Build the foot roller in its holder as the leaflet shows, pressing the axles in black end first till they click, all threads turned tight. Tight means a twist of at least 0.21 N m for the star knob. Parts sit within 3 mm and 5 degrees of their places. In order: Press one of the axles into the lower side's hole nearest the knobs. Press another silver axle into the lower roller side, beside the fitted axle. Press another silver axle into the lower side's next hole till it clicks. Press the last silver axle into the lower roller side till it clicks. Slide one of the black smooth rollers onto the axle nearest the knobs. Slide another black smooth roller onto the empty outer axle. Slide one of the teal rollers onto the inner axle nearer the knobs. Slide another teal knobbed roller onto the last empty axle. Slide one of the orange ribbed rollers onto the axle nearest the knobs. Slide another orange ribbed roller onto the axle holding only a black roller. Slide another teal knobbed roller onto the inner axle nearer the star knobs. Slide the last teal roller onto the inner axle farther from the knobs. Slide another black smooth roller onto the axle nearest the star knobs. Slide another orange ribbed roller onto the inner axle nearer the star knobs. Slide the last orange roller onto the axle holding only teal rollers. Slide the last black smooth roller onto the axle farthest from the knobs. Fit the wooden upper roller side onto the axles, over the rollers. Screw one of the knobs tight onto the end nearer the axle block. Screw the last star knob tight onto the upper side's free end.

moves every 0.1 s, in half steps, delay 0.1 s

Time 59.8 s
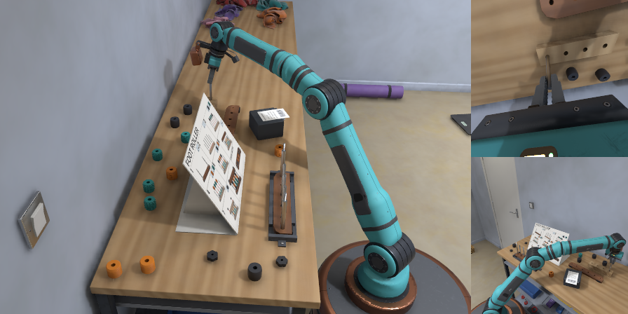C535 R470712690474597502493500400009

R508408475
R517410453
R530434420
R540462393
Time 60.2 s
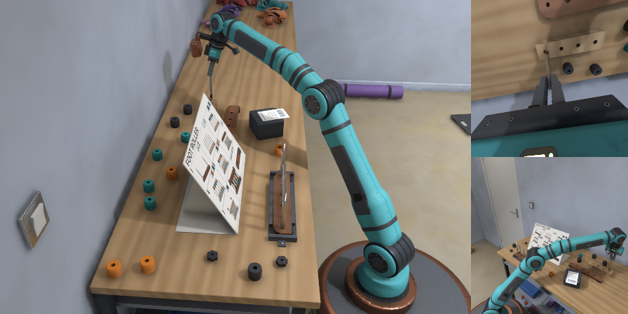C535 R471700687474597502493500400009

R545482374
R548490368
R549492370
R549494370
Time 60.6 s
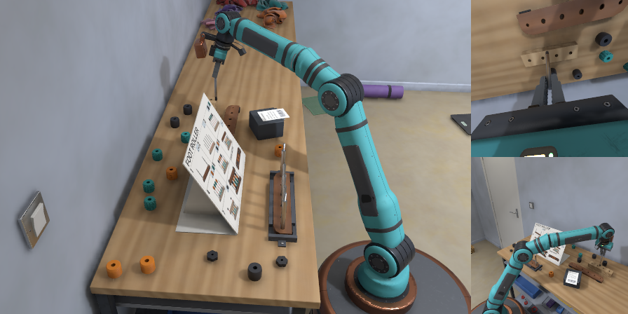C535 R478695668474597502493501400009

R548492368
R548492368
R548492368
R549492370
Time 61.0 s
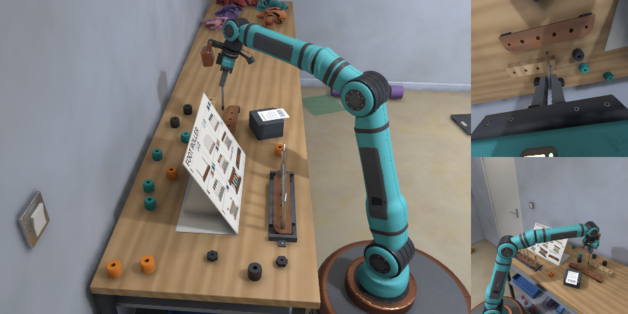C535 R486695647474597502493501400009

R548494370
R548492368
R548492368
R548492368
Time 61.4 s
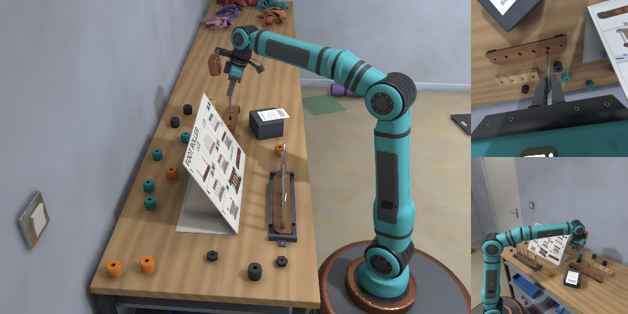C535 R494694625474597503493501400009

R550494370
R553496372
R555498374
R557502373498500500500
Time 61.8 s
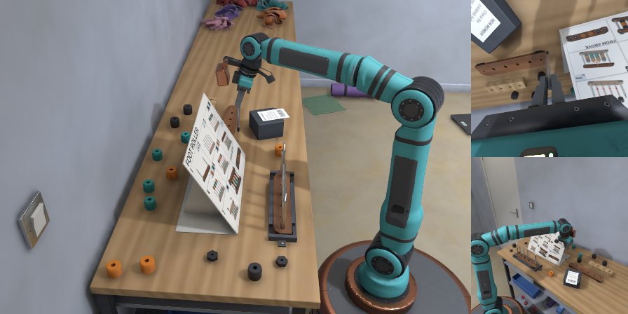C535 R502694604474597503493501400009

R559506375
R563508377
R565510379
R569514380
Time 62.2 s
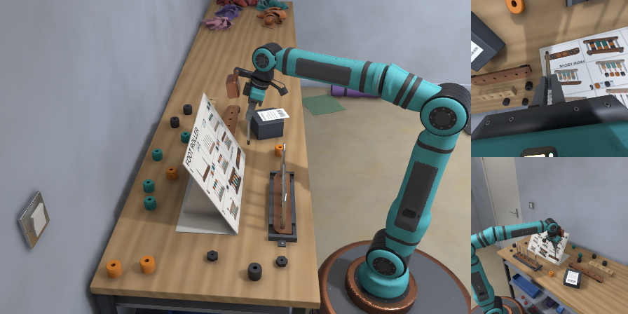C535 R512695583474597502492500400009

R571518384
R574520386
R576522390
R578526392
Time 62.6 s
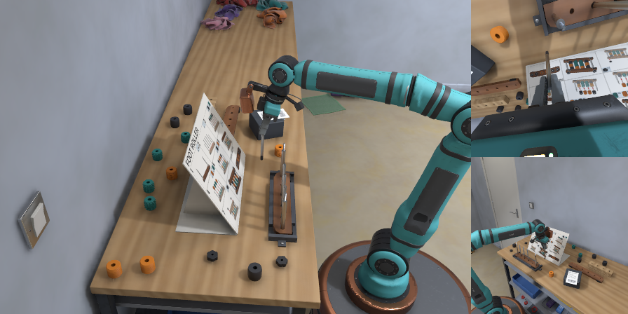C535 R523698563474597502493500400009

R575526402
R568524415
R546516444
hold
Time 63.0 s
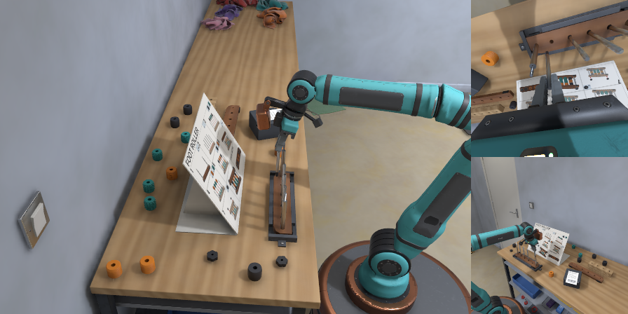C535 R535703546474597502493500400009

hold
R502498498
hold
hold
hold
